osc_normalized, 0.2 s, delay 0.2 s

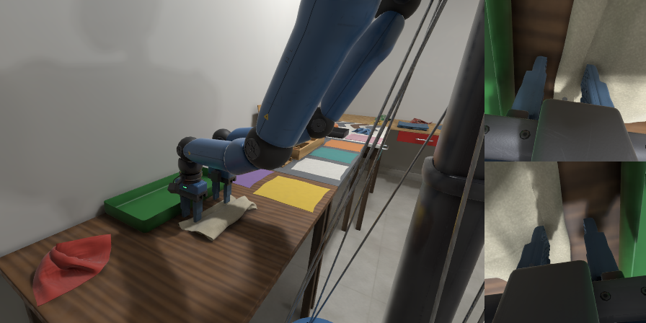R 514 -63 21, 0 1 -100, 100 0 0, 40. L 516 94 20, 0 0 -100, -100 0 0, 40. Base. Camera -2 626 456, 50 -80 -32, -84 -54 4

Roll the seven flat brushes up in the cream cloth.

[-0.008, -0.001, -0.013, 0.000, 0.000, 0.000, 0.16, -0.006, 0.001, -0.017, 0.000, 0.000, 0.000, 0.15, 0.000, 0.000, 0.000]
